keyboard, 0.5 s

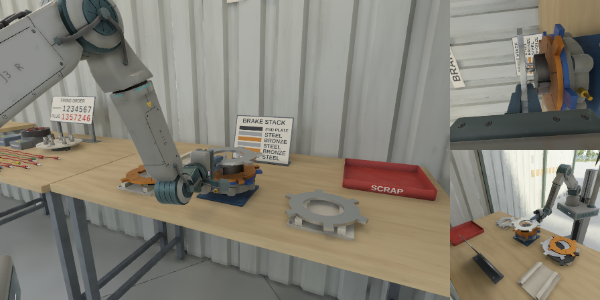R -23 238 739, 42 1 91, -1 100 -1, 8. Base. Camera 370, 0 27 96, 100 2 0

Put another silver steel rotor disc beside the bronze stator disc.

> r18 x8
